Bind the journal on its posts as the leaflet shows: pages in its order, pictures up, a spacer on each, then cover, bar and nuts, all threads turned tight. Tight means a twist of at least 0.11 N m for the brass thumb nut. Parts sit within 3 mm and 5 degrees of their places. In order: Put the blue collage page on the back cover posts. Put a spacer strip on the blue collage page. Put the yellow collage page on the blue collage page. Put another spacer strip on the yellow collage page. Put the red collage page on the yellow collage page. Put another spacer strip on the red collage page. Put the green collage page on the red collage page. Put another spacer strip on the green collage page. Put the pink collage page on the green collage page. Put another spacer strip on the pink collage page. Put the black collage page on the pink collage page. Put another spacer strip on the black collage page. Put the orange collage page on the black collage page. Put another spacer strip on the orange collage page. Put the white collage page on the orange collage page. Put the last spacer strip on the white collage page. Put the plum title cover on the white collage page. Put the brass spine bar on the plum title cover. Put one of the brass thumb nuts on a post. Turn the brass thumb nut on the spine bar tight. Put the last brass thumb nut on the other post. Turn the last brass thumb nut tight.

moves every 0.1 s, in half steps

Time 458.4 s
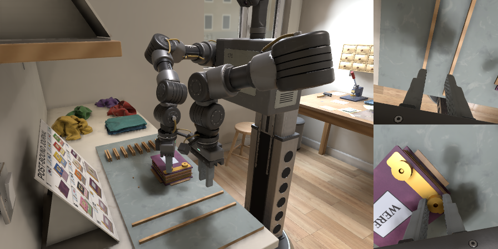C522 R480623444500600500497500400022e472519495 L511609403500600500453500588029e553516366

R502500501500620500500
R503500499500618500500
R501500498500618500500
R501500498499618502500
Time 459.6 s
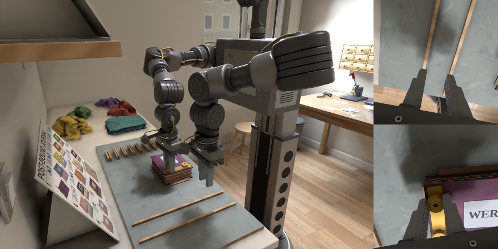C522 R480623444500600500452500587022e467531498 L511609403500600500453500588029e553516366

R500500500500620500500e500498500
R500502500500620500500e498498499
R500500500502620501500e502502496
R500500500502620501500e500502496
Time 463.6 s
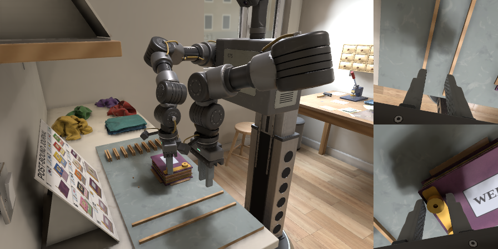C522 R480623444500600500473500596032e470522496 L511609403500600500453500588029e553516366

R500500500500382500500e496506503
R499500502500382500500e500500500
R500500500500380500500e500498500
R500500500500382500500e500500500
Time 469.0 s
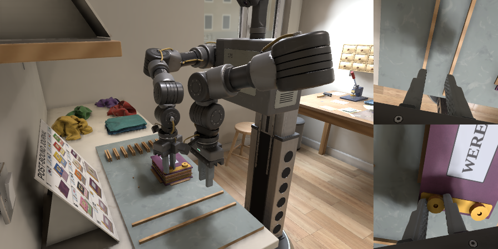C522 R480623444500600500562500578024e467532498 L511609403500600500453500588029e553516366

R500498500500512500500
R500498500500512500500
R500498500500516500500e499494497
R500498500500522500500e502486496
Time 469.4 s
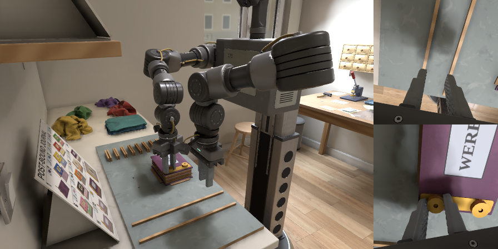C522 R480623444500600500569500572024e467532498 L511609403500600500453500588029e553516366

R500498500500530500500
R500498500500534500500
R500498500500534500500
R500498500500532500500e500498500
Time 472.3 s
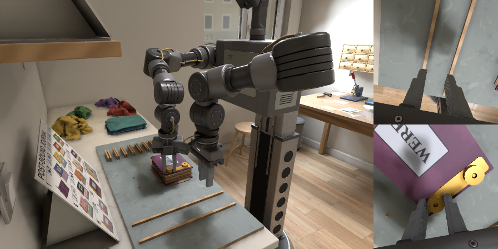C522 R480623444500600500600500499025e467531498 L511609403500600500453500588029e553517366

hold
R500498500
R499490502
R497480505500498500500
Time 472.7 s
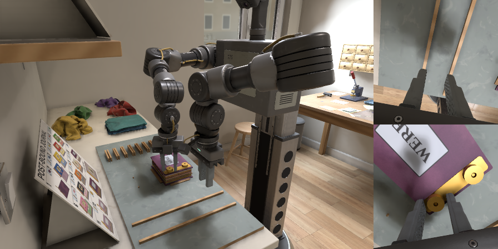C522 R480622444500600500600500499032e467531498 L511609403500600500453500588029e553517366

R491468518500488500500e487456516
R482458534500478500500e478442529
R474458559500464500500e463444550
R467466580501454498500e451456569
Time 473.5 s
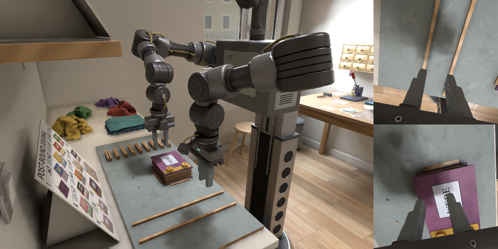C522 R469611473500600500587500550032e453514522 L511609403500600500453500588029e553517366

R472488602501454498500
R474490594501456498500
R478492572500466500500e477498569
R485494546502478501500e486500545
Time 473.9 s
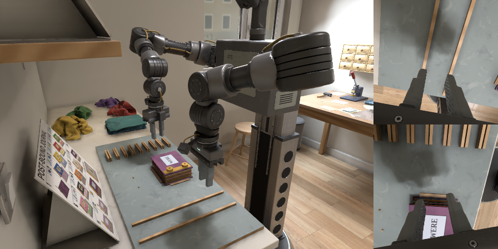C522 R464609490500600499570500572032e446512539 L511609403500600500453500588029e553517366

R492498523e494500520
Re500498504
R501500498500500500500
hold
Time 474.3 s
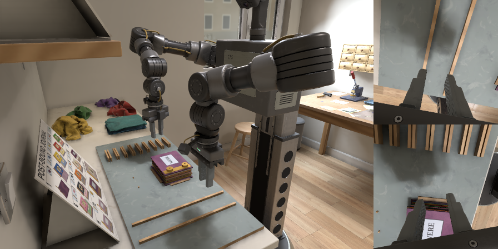C522 R464609491500600500568500574032e445512542 L511609403500600500453500588029e553517366

hold
hold
hold
hold
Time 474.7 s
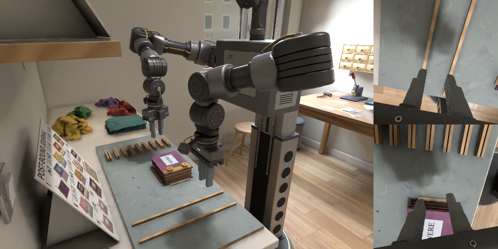C522 R464609491500600500568500574032e445511542 L511609403500600500453500588029e553517366

hold
hold
hold
hold
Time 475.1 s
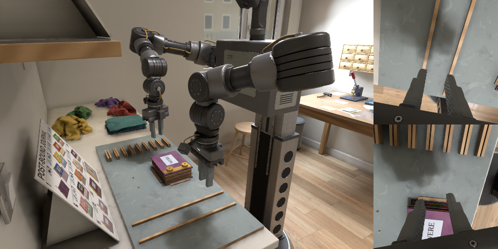C522 R464609491500600500568500574032e445511542 L511609403500600500453500588029e553517366

done
